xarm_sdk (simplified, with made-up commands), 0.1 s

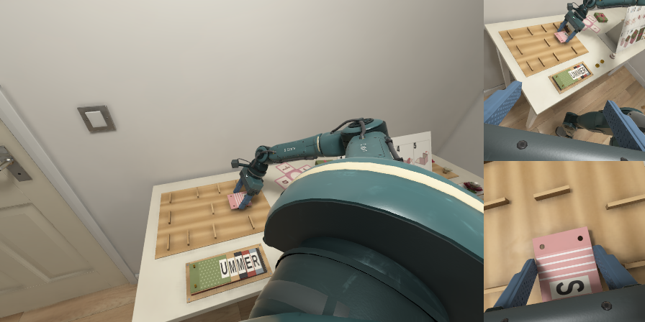R 406 -471 30, 28 39 -88, 80 -60 -1, 75. L 345 49 337, 3 -79 -61, -98 -15 14, 110. Base. Camera 83 -70 570, 50 -65 -57, -79 -61 0
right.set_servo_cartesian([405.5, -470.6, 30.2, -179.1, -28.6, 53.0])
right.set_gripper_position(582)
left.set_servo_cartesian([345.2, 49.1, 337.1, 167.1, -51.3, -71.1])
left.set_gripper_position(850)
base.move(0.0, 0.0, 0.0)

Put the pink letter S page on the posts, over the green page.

right.set_servo_cartesian([400.8, -459.4, 50.6, -179.2, -28.6, 53.0])
right.set_gripper_position(504)
left.set_servo_cartesian([345.1, 49.4, 337.4, 167.1, -51.3, -71.1])
base.move(-0.1, 0.1, 0.0)
